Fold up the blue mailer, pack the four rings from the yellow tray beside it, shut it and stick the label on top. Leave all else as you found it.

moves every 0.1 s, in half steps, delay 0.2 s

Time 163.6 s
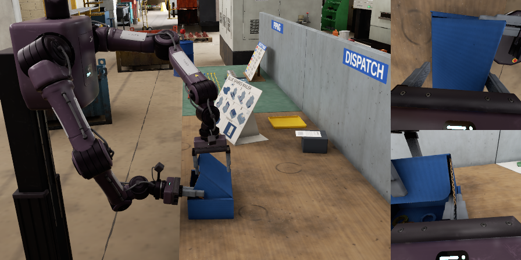C520 R497668550599511496496501400002e420612501 L506660572506600500400506502101e467554627

L501496502
L496496501499500498474
L482498504500504500500
L470500505501506502500
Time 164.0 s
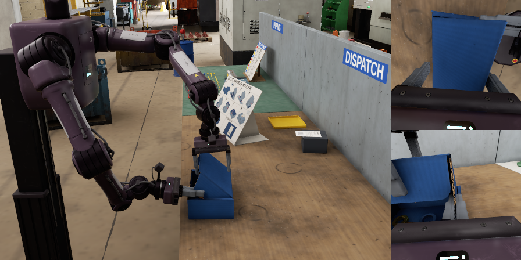C520 R497668550599511496496501400002e420612501 L506660572506600500400506502101e467554627

L466502506
L470500505
L482500502
hold
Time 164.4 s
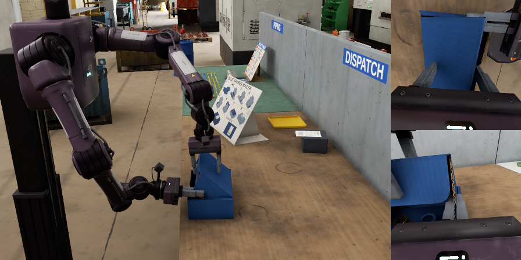C520 R497668550599510496496500400002e420612501 L500660572505600500400505505075e467553629

hold
R494498502502498499512
hold
hold
hold
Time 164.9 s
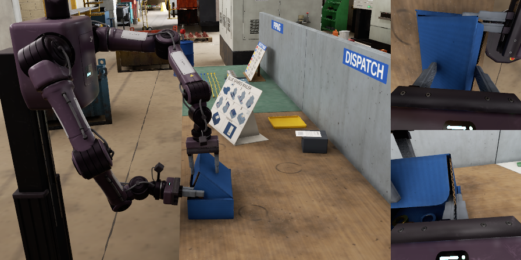C520 R497668550599510496496500400002e420612501 L499660572505600500400505505075e467553630

hold
R494500500 L499500503
R485498501e483506495
R471496502e462512490
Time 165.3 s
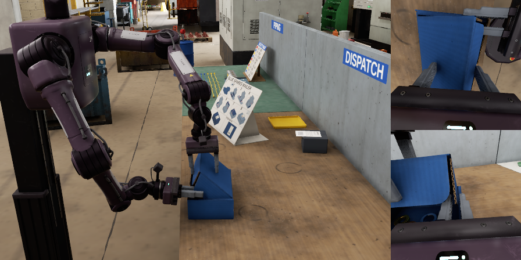C520 R496668551599510497497501400014e420612501 L498660572505600500400505505075e467553630

R456496501e448514487
R437494504e432516484 L496504501499500496500
R420490504e417516484 L492510503498500490500
R420490491e418508479 L490514502500500483500
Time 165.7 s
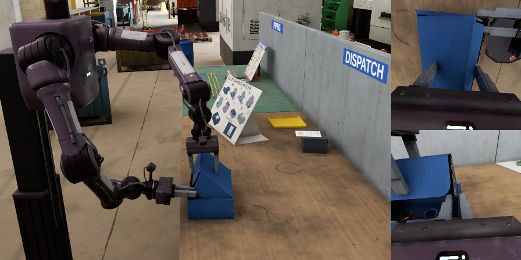C520 R487668551599510497497501400014e408615498 L498660572506600499400506505075e467554631

R432490478e433500474 L488518502499500479500
R455494465e452492469 L488520502499500479500
R475498460e465488468 L490522502499500479500
R490498472e480490480 L492524501501500478500
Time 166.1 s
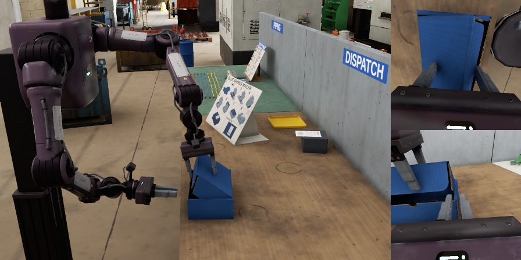C520 R473666548599510497497501400014e395616494 L497663573519598498402519504076e467554633

R496498489 L492524501499500479500
L492518501499500496500
L490510502501500521500
L490504502500500530500e500500489
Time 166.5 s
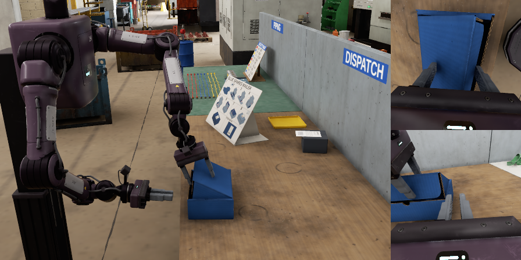C520 R471666542599510497497501400014e390614489 L495668573532595498406533504076e466557634

L492504501500500528500
L494504502501500519500
L494504502
hold
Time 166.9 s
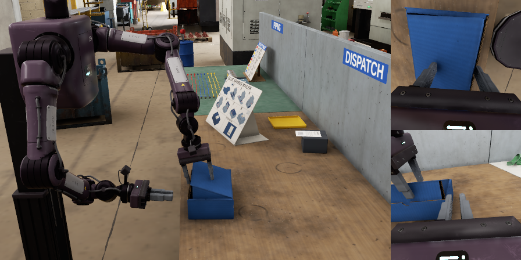C520 R471666543599510497497501400014e390614489 L495668573517599499401517504075e466557632

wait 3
R501500502
R501500504
hold
hold
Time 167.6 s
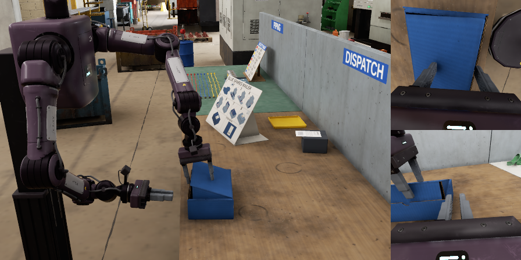C520 R471666543599510497497501400014e390614490 L495668573515599499401515504075e466557632

L486506503501502515513
L479510501501502527500
L481510501502500529500
L490510502500500523500
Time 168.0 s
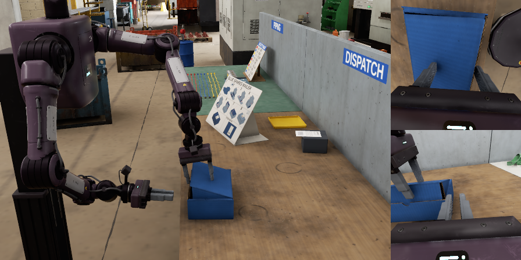C520 R471666543599510497497501400014e390614490 L493669573509600499401509505075e466558630

L494512502500500517500
L494514502500500513500
L496514501501500508500
L496514501
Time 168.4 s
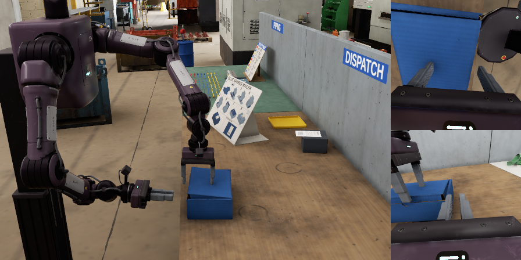C520 R471666543599510497497501400014e390614490 L492671573495600500400495505088e465561627

hold
hold
hold
R498484490481500507510e489492481 L497498503501500502460
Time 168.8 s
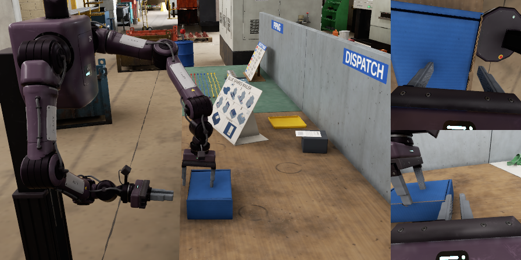C520 R471666543599510497497501400014e390614490 L492673573492600500400492505088e465562625

R498466477462502514500e472484465 L498488505501502502460
R496460472455502517500e467482467 L496478508500502500460
R499460468452502515500e469484475 L496470506
R513466459452502514500e475484477 L496464508497502499460
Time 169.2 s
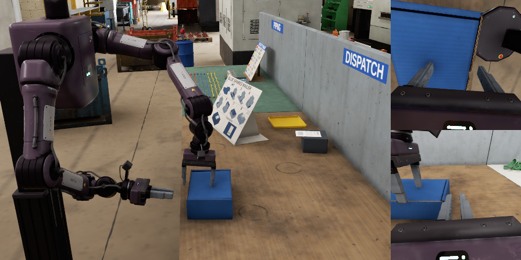C520 R471662540599515495496487401014e387612486 L492672573492600501400492505088e465562626

R529474447456504514500e478486480 L495462510500504500500
R546486434462502512500e494484479 L492464512500504500500
R560496425467502510500 L482466509499506498500
R565502421470502511500 L479474508498510494500
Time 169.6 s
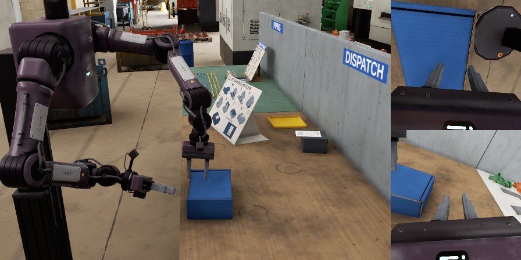C520 R476655529596524485499450413024e380608479 L491664575492600501401492508048e467555631

R565504421470502511500 L479486506499516492500
R563502423469502509500 L479490506499520492500
R563502423471502508500 L475492507499520492500
R563500423472502510500 L472494506497520491500e502484510
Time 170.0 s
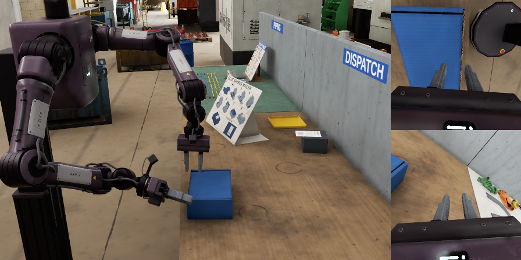C520 R491656511594527477503431428024e387604473 L487659576497600500402497517036e467551636

R563500423472502510500 L470496507497520491500
R563502423470502511500 L469498507499518492500
R563502423470502511500 L468498505499518492500
R564500425472502510500 L470498505497520492500
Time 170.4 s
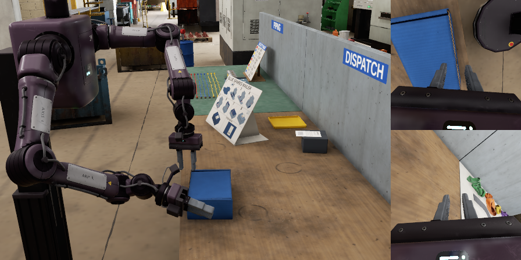C520 R504656495592528471507418443024e392601470 L482658577503600499405503530036e467549639

R564500425472502510500e544494497 L470498505497518492500
R555500435474502510500 L472498504499516492500
R545498443477500508500 L476498505500514494500
R530498461485500506500 L482498504499510496500
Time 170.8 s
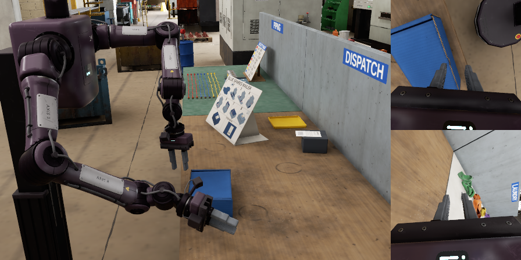C520 R519657478589528463513408462024e401600469 L476658578509600496410510543036e467547642

R516498479492500503500 L488498502499506496500
L492498503499504498500
hold
L497500503
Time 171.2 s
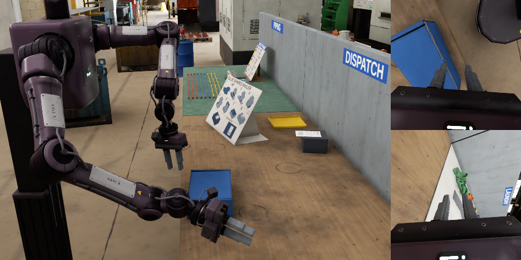C520 R527658468587527459517405474024e406599470 L472658578513599495415513551036e467547643

hold
hold
hold
R499496503 L499500503
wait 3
B502501503
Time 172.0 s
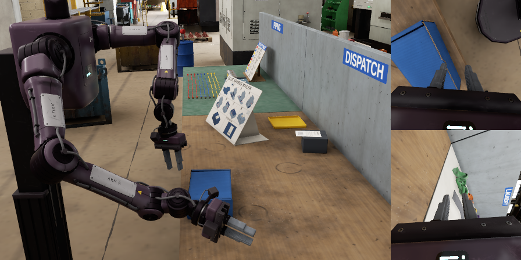C520 R527657468587527460517405474024e406599470 L472658578512599495415513551036e466547643

B506505510
B513511521
B520518532
L506502511 B526523542
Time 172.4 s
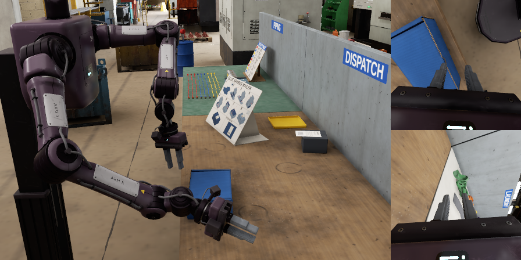C520 R530657472588527462517405474024e409599471 L473658581513599496414513550036e467547645

B531528551
B535533559
R494496500 B538537566
B541539571
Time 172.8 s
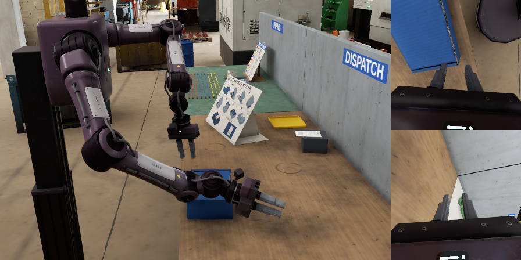C520 R557658507593527474521405477024e433599487 L485659607513599497408513537036e468547667

B543541574
B545543576
B545544577
B544543576
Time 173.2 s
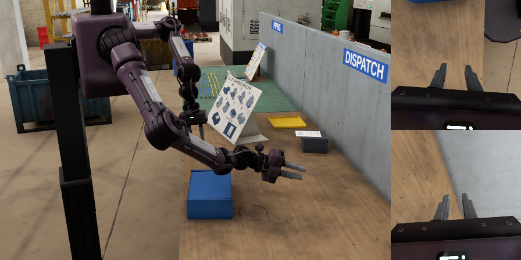C520 R588658576596527498526405483024e477599529 L494658655513599500402513513036e463547712

B542541573
B540538568
B537534562
B532530554
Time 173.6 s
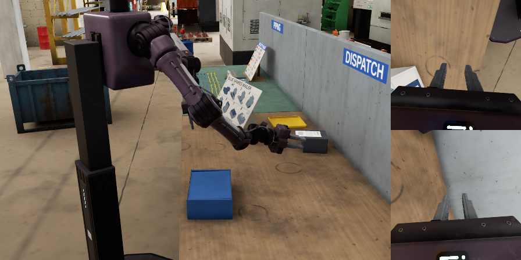C520 R601658636595527517529405489024e498599562 L493658694513599503401513493036e452547739

B527525546
B522519537
B516514527
B509508515
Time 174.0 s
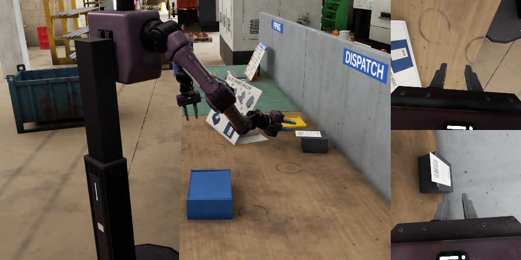C520 R602657688590527533531405494024e516599603 L485658727512599505404513476036e436547768

hold
hold
hold
hold
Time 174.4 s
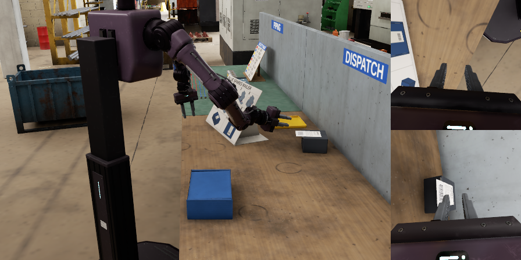C520 R601657696589527536531405495024e517599609 L483658732512599505405513473036e433547772

hold
hold
hold
hold
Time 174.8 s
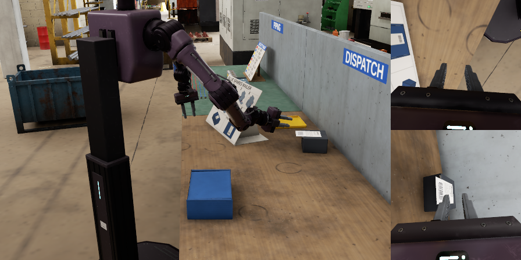C520 R602658695589527536531405495024e517599609 L484658731512599506405513473036e433547771

hold
hold
R502518499
R506540500500502500500
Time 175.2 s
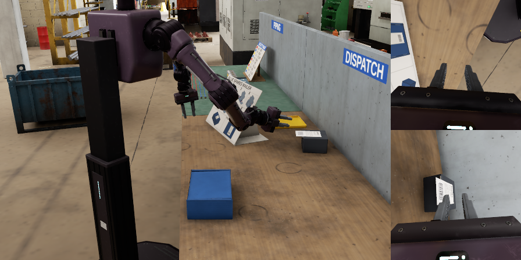C520 R601657695589527536531405494024e517599608 L484658731512599506405513473036e433547771

R508554499
R514558497499502498500
R522546501
R525528506500502500500
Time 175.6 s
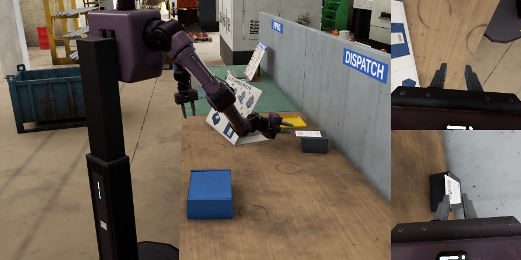C520 R604667695590527535531405494024e515603614 L484658731512599506405513473036e433547771

R529514509
R525506510
R515500505
hold
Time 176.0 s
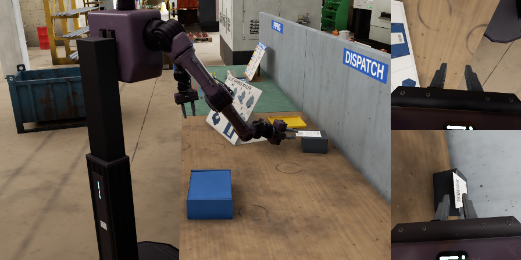C520 R610674696590526534530405494024e514606625 L484658731512599506405513473036e433547771

hold
hold
R496496500500500500476
hold
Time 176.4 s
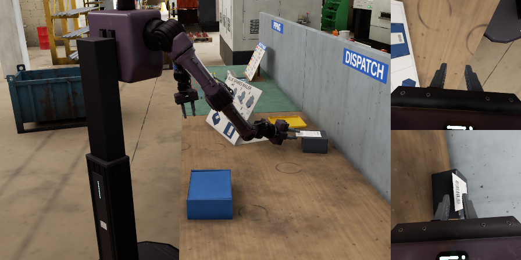C520 R612674697590527534530405494024e514606627 L484658731512599506405513473036e433547771

R498496501
hold
hold
hold
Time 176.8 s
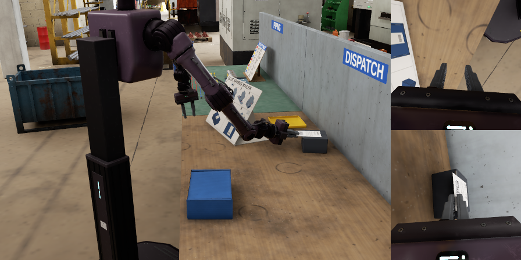C520 R612674697590526534530405494004e514606627 L484658731512599506405513473036e433547771

R496508500 L501500502500502500500
R494486500 L504500500501512502500
R489458500 L506500500503522501500
R480422497 L506500498504526500500
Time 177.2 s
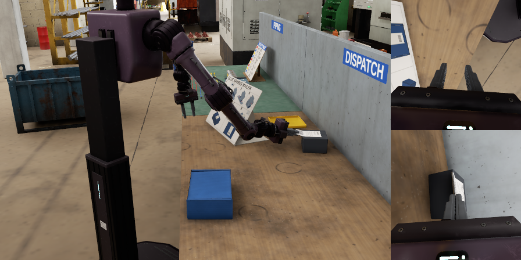C520 R612672697591525534529404494000e514606627 L484658731512599505404513475036e433547771

R469404492 L501498497504526500500
R446414488499494498500e518458427 L503498497503526501500
R422440484499488498500 L506500500503526501500
R408468481500486500500 L510502503504526500500
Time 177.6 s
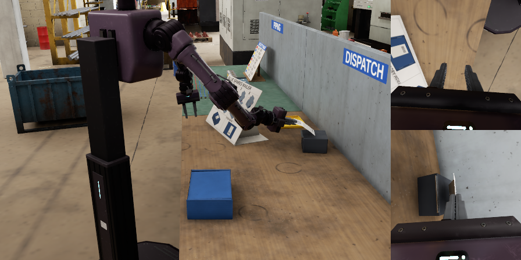C520 R605654695590527535530405495000e519598608 L486659731512599506401512497036e435545769

R399488480500484500500 L507500502504526500500
R394496479501484497500 L506500500503526501500
R394496479501484497500 L506500500503526501500
R394496479499484498500 L506500500503526501500
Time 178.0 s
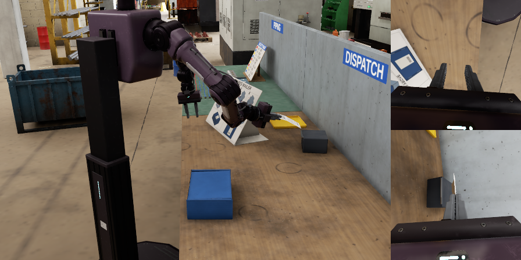C520 R583650691585527546531405498000e517591595 L488659731512599506402511518036e437544768

R394498477499484498500 L506500500503528501500
R393498482502484499500 L506500500504528500500e507508495
R393498486502482499500 L507500502504526500500
R390498489499482498500 L507502502503526501500
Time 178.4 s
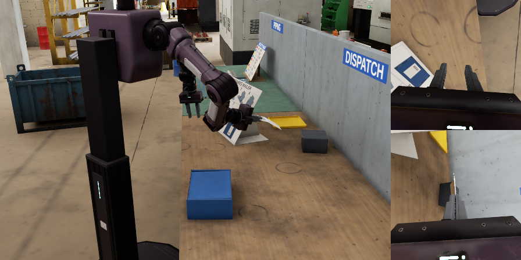C520 R563650687579527554531405502000e515588589 L490659731512599506407509536036e439543766

R391496493499482498500 L506500500503526501500
R391496500502482499500e485508495 L506500500505526502500
R389498507502482499500 L508500499504526500500e508506493
R392498512500482500500 L508500499503526501500e497516503
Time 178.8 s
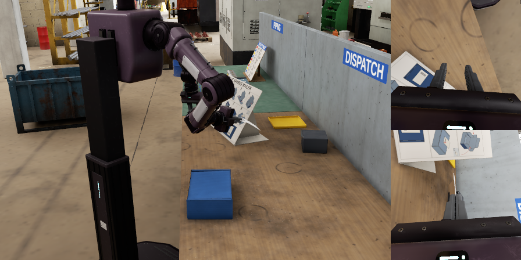C520 R539649685571527565530405506000e511587585 L492660731512599506416507554036e440543765

R390498519500482500500 L506500500503526501500e502512499
R392496525502482499500 L505500502503526501500
R393498527499480498500 L506500500503526501500
R396498525499480498500 L508500499504526500500e508504493
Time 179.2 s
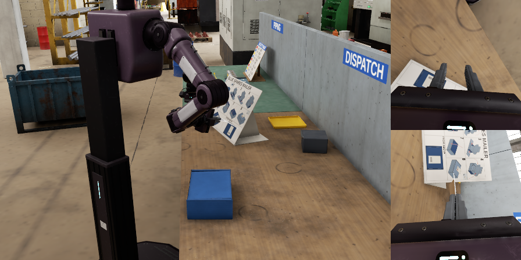C520 R515649688562527574530405510000e506591584 L495660731512599506429504570036e441545764

R406498524500482500500 L508500499504526500500e502514499
R430498517500488500500 L506500500503526501500
R455498512500492500500 L505500502503524501500
R477500506 L503500501503514501500
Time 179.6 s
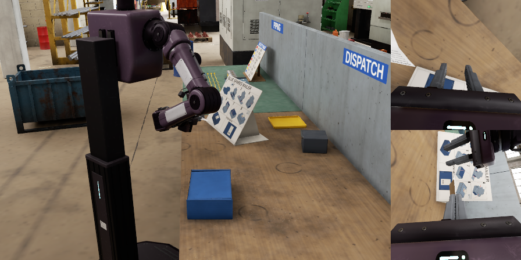C520 R494648694551527582527405514000e500597586 L497660731512599506445501583036e442545763

hold
hold
R497498499
hold
